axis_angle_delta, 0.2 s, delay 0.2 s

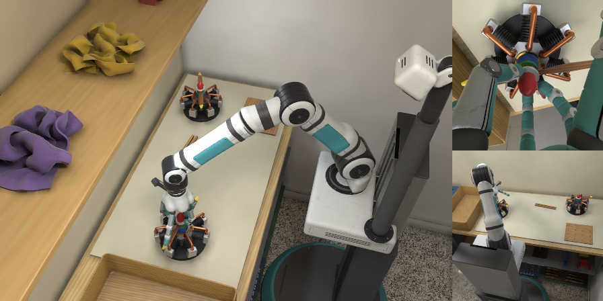R 578 265 162, 0 0 -100, -96 -26 0, 32, tips 0 -24 147, 113 -36 129, 14 20 146, -14 19 146, -108 -36 133. Base. Camera 172 1082 1487, 19 -64 -74, -96 -28 0

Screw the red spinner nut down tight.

position: 0.0 0.0 0.0; rotation: 0.00 -0.03 -1.00 8.1; gripper: 1.0; thumb: 0.0 0.5 0.0; index: 0.0 0.0 0.0; middle: -0.4 -0.5 0.0; ring: 0.4 -0.5 0.0; little: -0.4 -0.1 -0.4
base: 0.0 0.0 0.0
